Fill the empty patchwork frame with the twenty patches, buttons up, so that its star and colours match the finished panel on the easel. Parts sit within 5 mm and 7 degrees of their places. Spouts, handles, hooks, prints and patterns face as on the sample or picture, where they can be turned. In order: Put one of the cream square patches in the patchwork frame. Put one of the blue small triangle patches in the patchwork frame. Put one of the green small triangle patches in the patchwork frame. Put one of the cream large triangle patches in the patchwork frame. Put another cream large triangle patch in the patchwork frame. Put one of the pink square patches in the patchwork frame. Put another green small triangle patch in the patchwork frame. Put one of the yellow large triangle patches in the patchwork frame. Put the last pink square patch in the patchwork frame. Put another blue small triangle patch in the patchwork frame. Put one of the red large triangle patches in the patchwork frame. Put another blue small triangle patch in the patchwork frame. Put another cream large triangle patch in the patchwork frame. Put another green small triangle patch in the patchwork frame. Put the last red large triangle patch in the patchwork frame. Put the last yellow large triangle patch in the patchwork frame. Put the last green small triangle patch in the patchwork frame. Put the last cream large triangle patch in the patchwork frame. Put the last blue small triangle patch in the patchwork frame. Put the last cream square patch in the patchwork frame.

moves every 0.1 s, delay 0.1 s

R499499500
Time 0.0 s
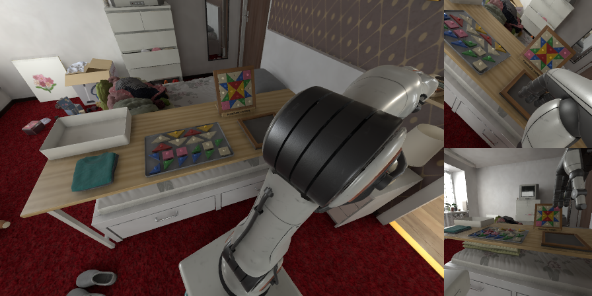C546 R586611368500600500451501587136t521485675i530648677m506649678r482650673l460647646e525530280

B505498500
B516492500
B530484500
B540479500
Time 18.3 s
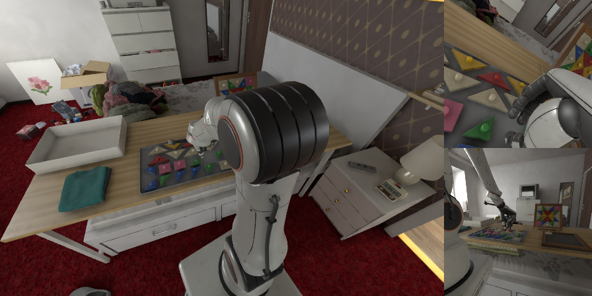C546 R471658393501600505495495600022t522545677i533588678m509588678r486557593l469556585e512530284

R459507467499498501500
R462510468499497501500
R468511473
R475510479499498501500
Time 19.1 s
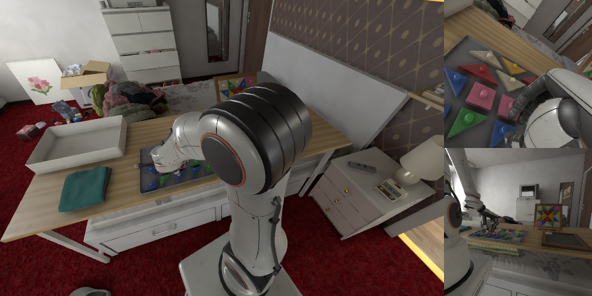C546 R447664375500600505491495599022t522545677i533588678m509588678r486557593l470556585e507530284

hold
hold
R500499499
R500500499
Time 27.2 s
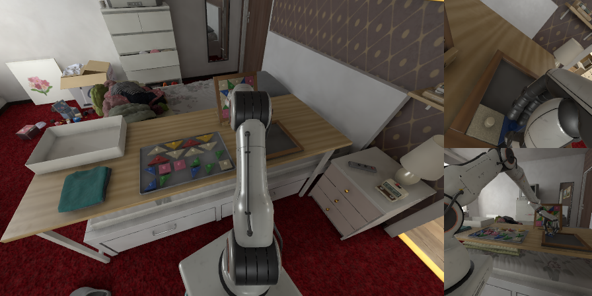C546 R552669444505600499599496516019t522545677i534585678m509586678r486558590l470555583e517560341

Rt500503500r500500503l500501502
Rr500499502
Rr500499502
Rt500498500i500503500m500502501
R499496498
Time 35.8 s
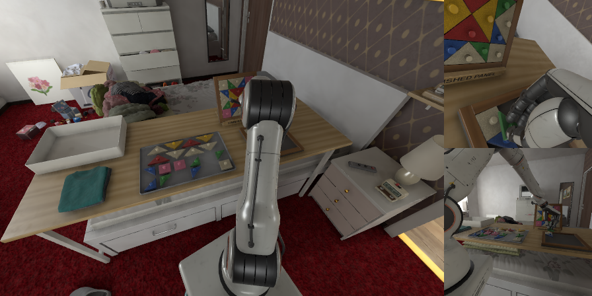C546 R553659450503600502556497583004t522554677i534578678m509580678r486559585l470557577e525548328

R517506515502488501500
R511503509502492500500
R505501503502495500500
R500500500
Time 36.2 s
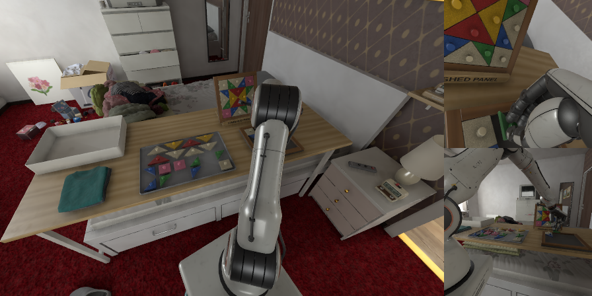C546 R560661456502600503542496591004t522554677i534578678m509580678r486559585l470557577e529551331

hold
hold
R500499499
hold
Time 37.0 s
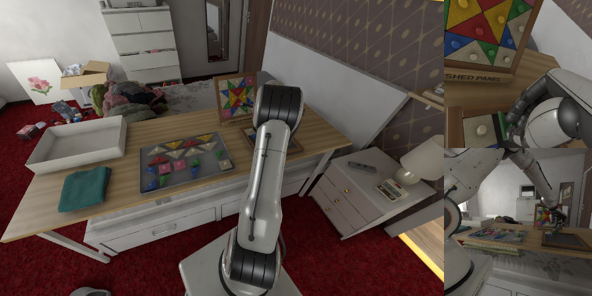C546 R560664455501600503537497593004t522554677i534578678m509580678r486559585l470557577e531552331

R500507498
R499507499
R498506499
R498505499
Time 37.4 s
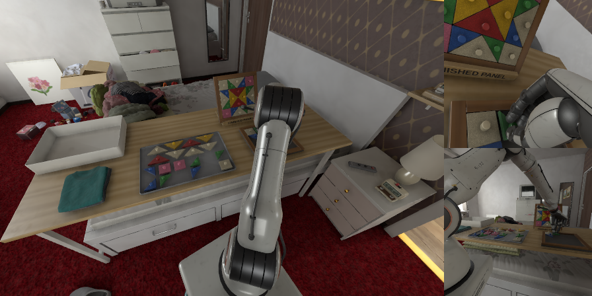C546 R560667455500600503534497594004t522554677i534578678m509580678r486559585l470557577e531553332

R498503499
R497502499t500503499i499498499
R498501499t500501500i500499500m500499500
R499501499t500499500i500501500m500501500
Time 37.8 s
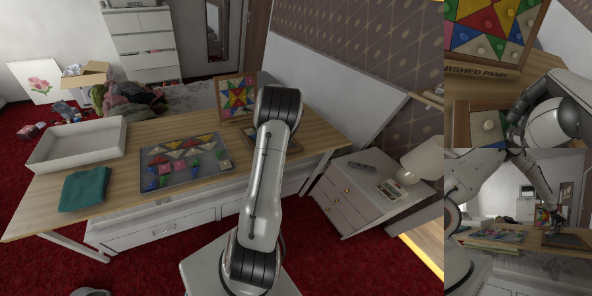C546 R559669455500600503534497594005t522553677i534578678m509580678r486559585l470557577e531554333

R500501499t500499500i500502500m500502500
Rt500498500i500503500m500503500
Rt500497500i500503500m500503500
Rt500494500i500507500m500506500r500500501l500500501
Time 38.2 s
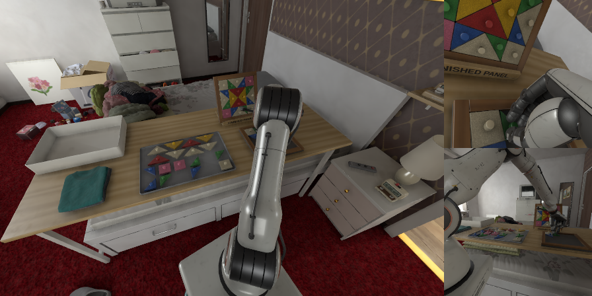C546 R559669456500600503534497594009t522552677i534581678m509583678r486559585l470557577e531554333

R500498498t500494500i500505500m500504500r500498504l500498503
R500497498t500494500i500503500m500501500r500498505l500498505
R500497499500500500500t500497500r500498504l501498504
Rt500501500r500500503l501500502
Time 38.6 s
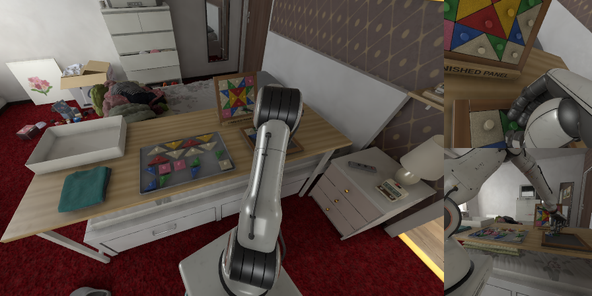C546 R559669455500600503535497594019t521546677i534586678m509586678r486557590l469555582e531554333

Rr500500503l501500502
hold
Rr500500502l500500502
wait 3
R499498498
hold
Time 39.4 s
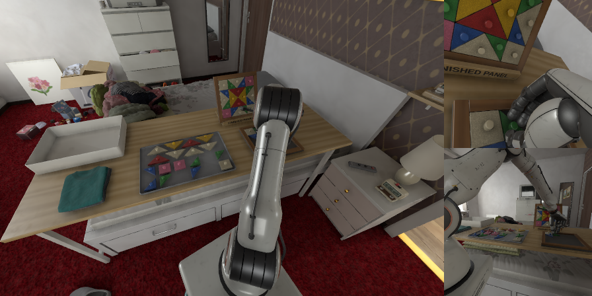C546 R559669455500600503535497594017t522548677i534586678m509585678r486557594l469555585e531554333

R499498499
hold
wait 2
R500496499t500497500i500502500m500503500
R499492498
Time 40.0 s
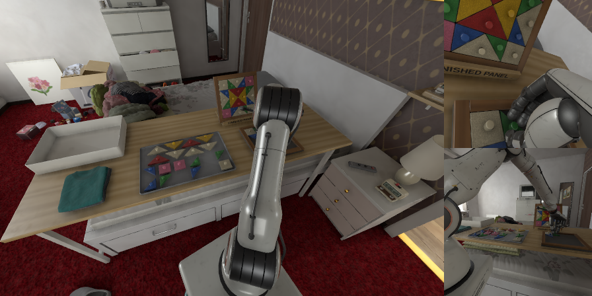C546 R558668455500600503534497594017t522548677i534586678m509585678r486557594l469555585e531554333

R498485498t500498500
R494480497500499500500
R485479495500498500500
R475482492500497500500
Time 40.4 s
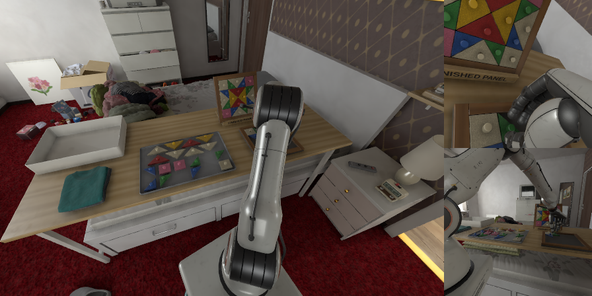C546 R557662455500600503534497594022t521545677i534588678m509588678r486557594l469555585e529550329

R464489489500495500500
R456494487500494500500
R451498486500493500500
R447499485500493500500
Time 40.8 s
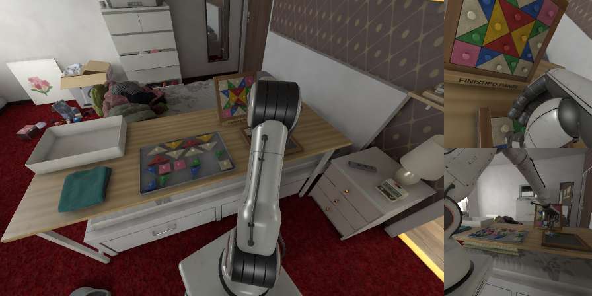C546 R540658451500600504527497596022t521545677i534588678m509588678r486557594l469555585e523545324

R446499485500493501500
R446499485499493501500
R446499485499492501500
R447500484500492501500
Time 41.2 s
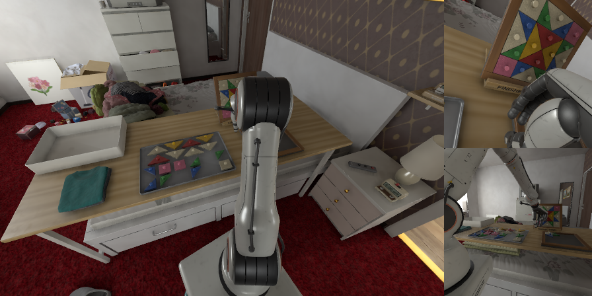C546 R517658445500600503516497599022t521545677i534588678m509588678r486557594l469555585e516542319

R447499484500493501500
R447499485500493500500
R447499485500493500500
R447500485500493501500
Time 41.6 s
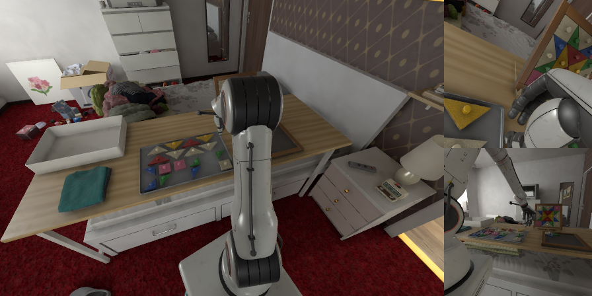C546 R493658439500600504505496600022t521545677i534588678m509588678r486557594l469555585e510540316

R447500484500493501500
R447500485500492501500
R447499485500492501500
R448500485500493501500
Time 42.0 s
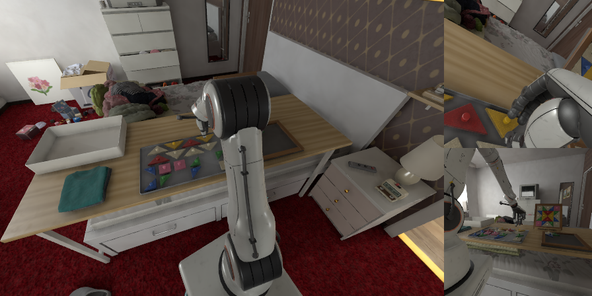C546 R470658433500600504494496600022t521545677i534588678m509588678r486557594l469555585e503540314

R448500485500493501500
R448500485499493501500
R448499485500493501500
R448499485500492501500
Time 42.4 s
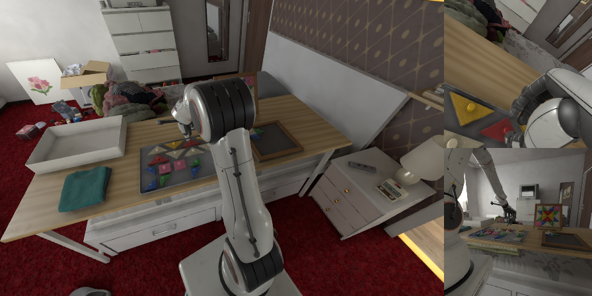C546 R447658427499600504483496599022t521545677i534588678m509588678r486557594l469555585e497542314

R447502485500492500500
R449504486500493501500
R451506486500493501500
R456508487500493501500
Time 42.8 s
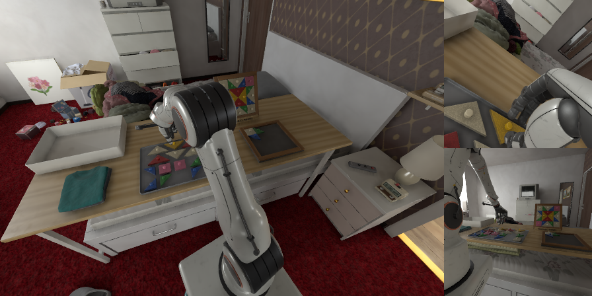C546 R424660421499600504472496596022t521545677i534588678m509588678r486557594l469555585e488545315

R464509490500494501500
R475507493500495501500
R486504496
R494502498500498501500
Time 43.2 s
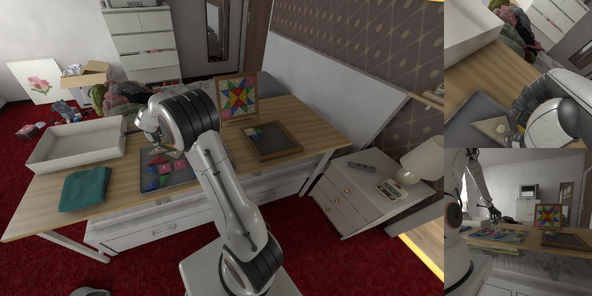C546 R409663418500600504464497593022t521545677i534588678m509588678r486557594l469555585e483549316

hold
hold
hold
hold
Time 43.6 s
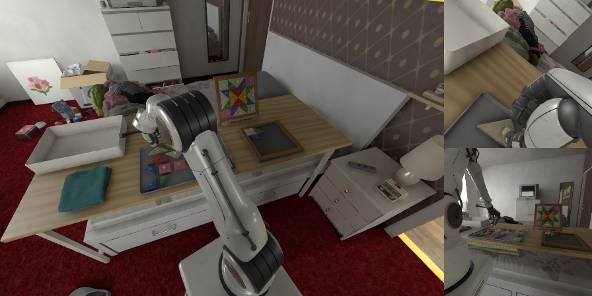C546 R408664418499600504463496593022t521545677i534588678m509588678r486557594l469555585e482549317

hold
R502499500
hold
R502499500
hold
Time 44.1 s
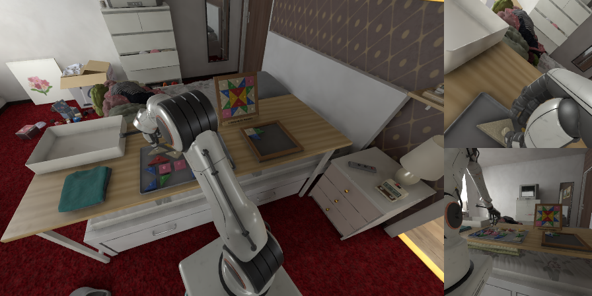C546 R408664418499600504463496593022t521545677i534588678m509588678r486557594l469555585e483549317

hold
R502504499
R502510498t500502500i499499500m500499500
R502514498t500505499i499497499m500497499r500500499l501500499
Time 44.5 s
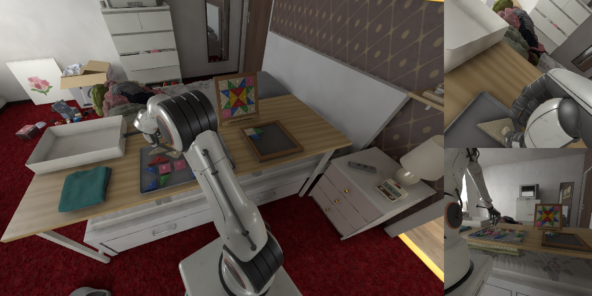C546 R409666418499600504463496593021t521545677i534587678m509588678r486557594l469555585e482549317

R501513499501500501500t500502500i500498500m500498500r499500500l501500500
R501511499r500500501
R501506499r500500501
hold
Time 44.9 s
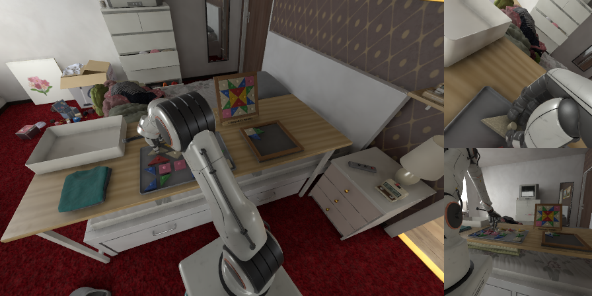C546 R409671417498600504463495593017t521547677i534586678m509586678r486557594l470555585e481551318

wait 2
Rt500506500i500494500m500494500
hold
Rt500506500i500493500m500494500
Ri500493500m500494500
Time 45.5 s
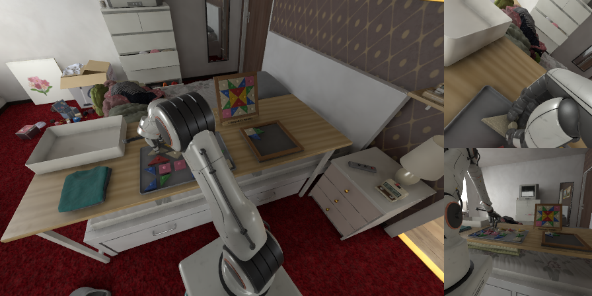C546 R409671417498600504463495593008t521551677i534581679m509581678r486557594l470555585e481551318

Rt500500499i499498499m500494499
Rt500503499i499496499m500499499
Rt501508497i499496498m500499498r500500498l500501499
Rt501510498r500500496l501500496
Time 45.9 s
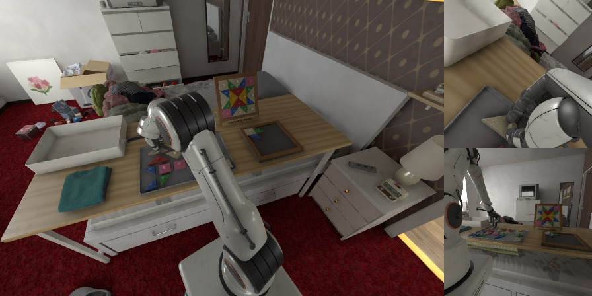C546 R409671417498600504463495593006t521551677i534578679m509578678r486557594l470555585e481551318

Rt501508498r500500496
Rr500500496l501501496
Rm500497499r500500496l500501497
Rr500501496l500501497
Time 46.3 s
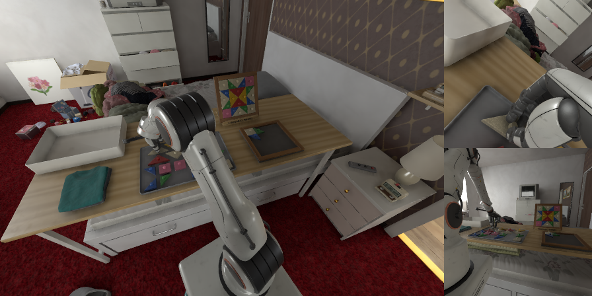C546 R409671417498600504463495593005t521553677i534578679m509579678r486557589l470556580e481551319

Rr500501497l500501497
R501497500r500501498
R501492500t501506499m500498499r499502498
R502484500r499501499
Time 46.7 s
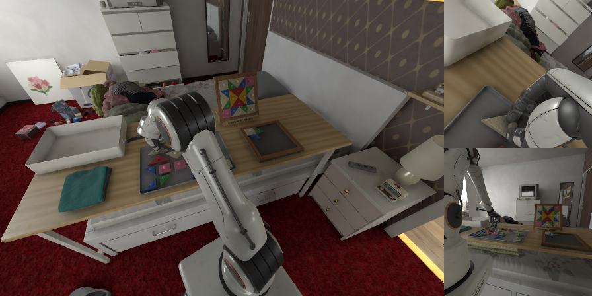C546 R409671417498600504463495593005t521553677i534578679m509579678r486558585l470557577e481550318

R505475500500501500500t501505499l500500501
R512472500500503500500r500500501
R520473501500506500500
R531480503499509499500
